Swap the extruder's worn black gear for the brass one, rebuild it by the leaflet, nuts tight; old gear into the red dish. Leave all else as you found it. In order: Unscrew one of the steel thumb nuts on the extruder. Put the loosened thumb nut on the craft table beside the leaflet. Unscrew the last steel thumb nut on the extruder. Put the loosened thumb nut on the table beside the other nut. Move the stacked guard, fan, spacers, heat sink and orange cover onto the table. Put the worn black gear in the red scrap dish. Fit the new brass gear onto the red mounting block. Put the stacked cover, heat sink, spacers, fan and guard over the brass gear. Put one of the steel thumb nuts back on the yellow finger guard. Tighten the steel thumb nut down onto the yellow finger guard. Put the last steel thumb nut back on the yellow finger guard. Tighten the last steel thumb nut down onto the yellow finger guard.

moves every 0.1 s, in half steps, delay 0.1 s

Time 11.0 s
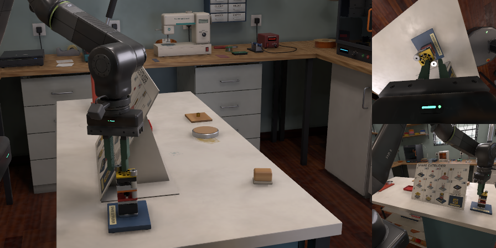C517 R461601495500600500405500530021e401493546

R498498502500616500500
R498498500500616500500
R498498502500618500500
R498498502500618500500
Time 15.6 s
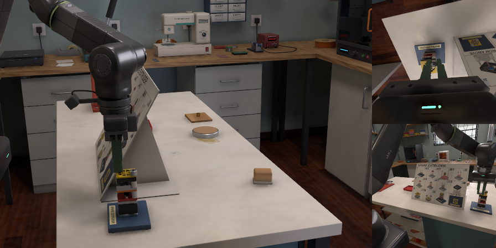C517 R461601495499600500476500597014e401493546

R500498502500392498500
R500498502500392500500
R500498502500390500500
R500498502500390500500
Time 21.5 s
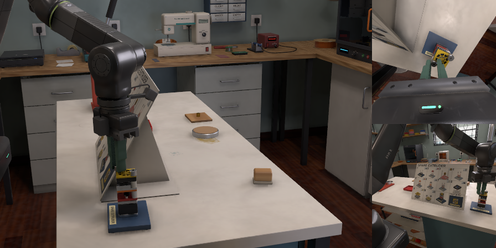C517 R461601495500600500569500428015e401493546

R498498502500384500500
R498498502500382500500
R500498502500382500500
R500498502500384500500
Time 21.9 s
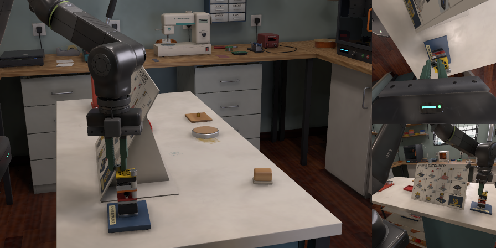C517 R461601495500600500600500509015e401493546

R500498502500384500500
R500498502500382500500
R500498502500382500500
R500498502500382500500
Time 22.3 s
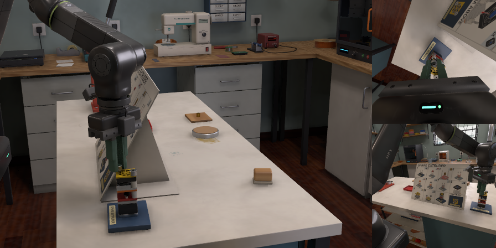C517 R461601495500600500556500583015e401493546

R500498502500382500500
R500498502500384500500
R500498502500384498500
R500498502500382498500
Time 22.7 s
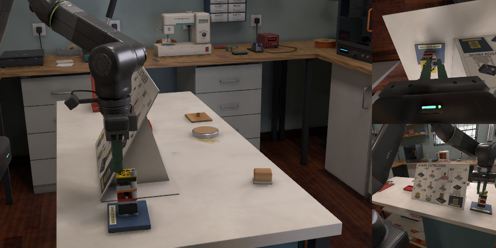C517 R461601495499600500470500596015e401493546

R500498502500382500500
R500498502500384500500
R500498502500384498500
R500498502500382498500
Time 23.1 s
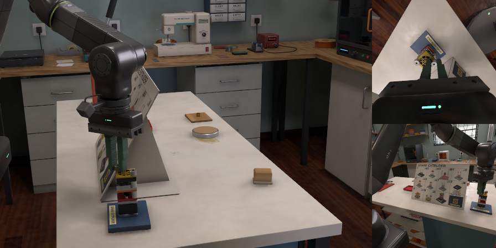C517 R461601495499600500407499537015e401493546

R500498502500382500500
R500498502500384500500
R500498502500390498510
R500498502500428498506
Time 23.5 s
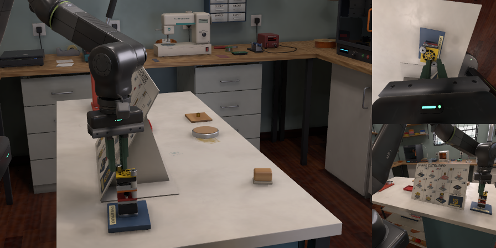C517 R461601495499600500413500451015e401493546

R498498502500472500500
R498498502500494500500
R498498502500508500500
R498498502500550498500
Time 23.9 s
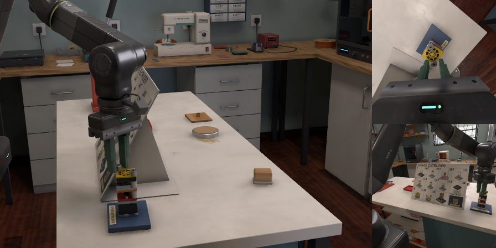C517 R461601495500600500434500425025e401493546

R498498502500594498500
R498498502500614500500
R498498502500616500500
R498498502500616500500
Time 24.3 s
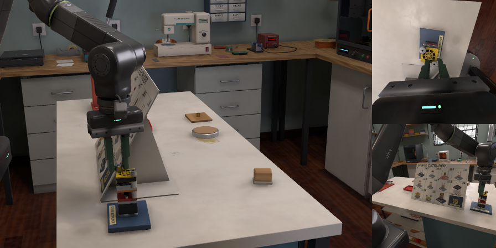C517 R461601495500600500403500475021e401493546

R498498500500618500500
R498498500500618500500
R498498502500616500500
R498498502500616500500
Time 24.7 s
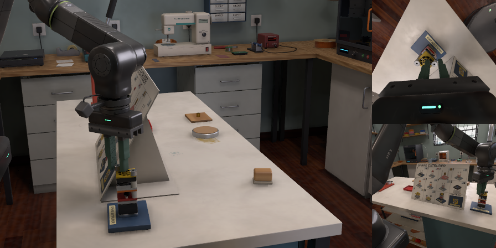C517 R461601495500600500420500560021e401493546

R498498502500618500500
R498498502500618500500
R498498502500616500500
R498498502500616500500
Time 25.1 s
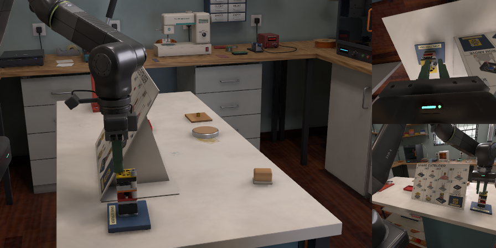C517 R461601495500600500496500600021e401493546

R498498502500618500500
R498498502500618500500
R498498502500616498500
R498498502500616498500
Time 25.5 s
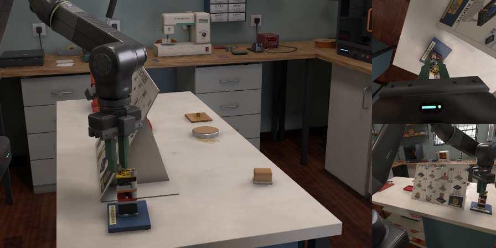C517 R461601495499600500576500565021e401493546

R498498502500618500500
R498498502500618500500
R498498502500616500500
R498496500500616500500
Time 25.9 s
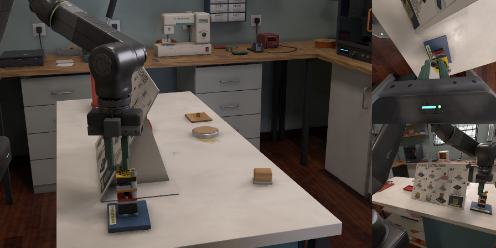C517 R461601495500600500598500482021e401493546

R498498500500616498500
R498498502500618498500
R498498502500618500500
R498498502500616500500
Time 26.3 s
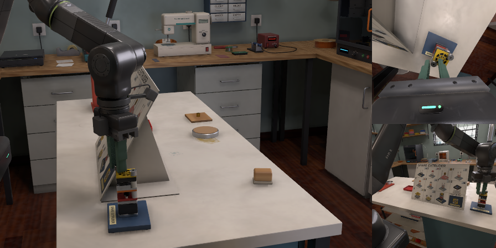C517 R461601495500600500548500412021e401493546

R498498502500608500489
R498498502500570500500
R498498502500528500500
R498498502500508500500
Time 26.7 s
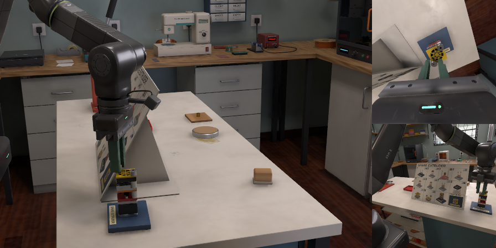C517 R461601495500600500476500403015e401493546

hold
R498498502498500500495
hold
hold
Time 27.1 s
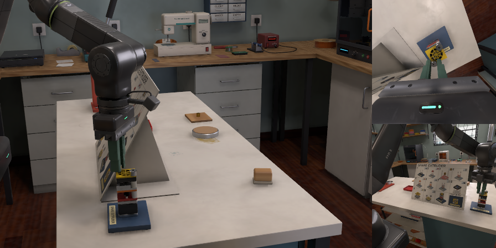C517 R461601495500600500473500404015e401493546

R498498502500450500500
R498498502500400500500
R498498502500384500500
R498498502500384500500
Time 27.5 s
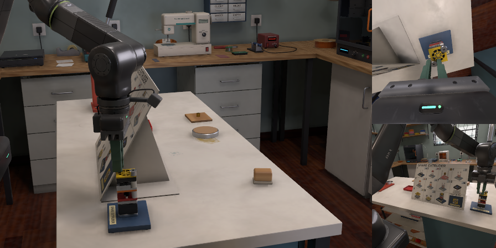C517 R461601495500600500510500400014e401493546

R498498502500384500500
R498498502500382500500
R498498502500382500500
R498498502500384500500
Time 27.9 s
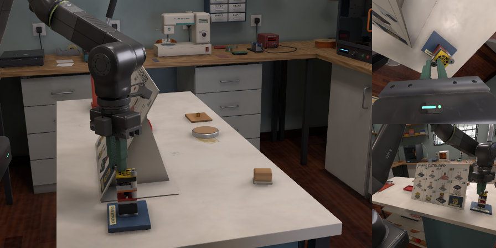C517 R461601495500600500584500445014e401493546

R498498502500384500500
R498498502500382500500
R500498500500382500500
R500498500500384500500
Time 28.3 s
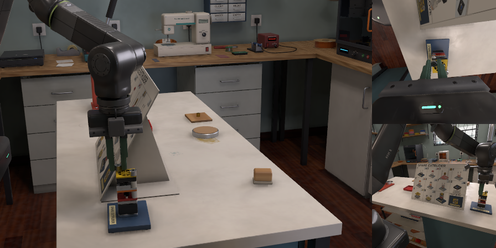C517 R461601495500600500595500531014e401493546

R500498500498384500500
R500498502498382500500
R500498502500382500500
R500498502500382500504
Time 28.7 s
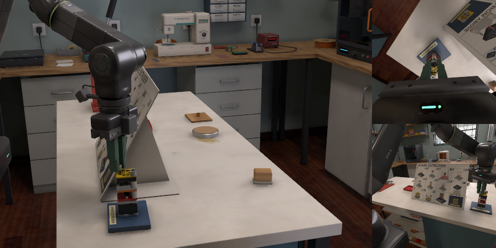C517 R461601495499600500536500593014e401493546

R500498502500384498500
R500498502500384498500
R500498502500382500500
R500498502500382500500
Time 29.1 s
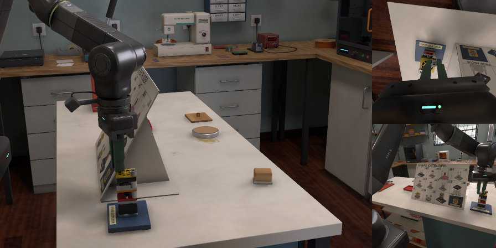C517 R461601495500600500450500587014e401493546

R500498502500382498500
R500498502500384498500
R500498502500384500500
R500498502500382500500
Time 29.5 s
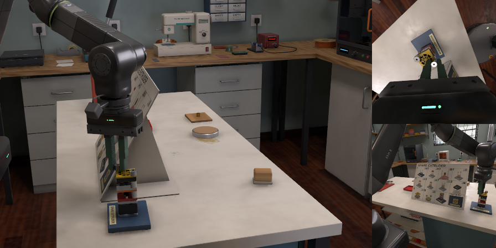C517 R461601495500600500401500515014e401493546

R500498502500382498500
R500498502500390498510
R500498502500430498507
R498498502500472498500
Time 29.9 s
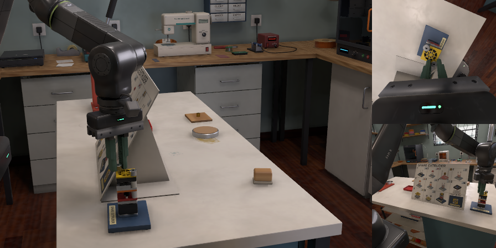C517 R461601495500600500425500434014e401493546

R498498502
R498498502500508500500
R498498502500550500500
R498498502500594500500
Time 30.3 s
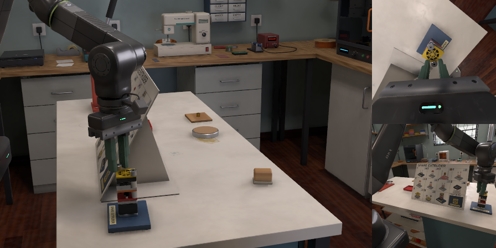C517 R461601495500600500432500427021e401493546

R498498502500614500500
R498498500500616500500
R498498500500616500500
R498498502500618500500
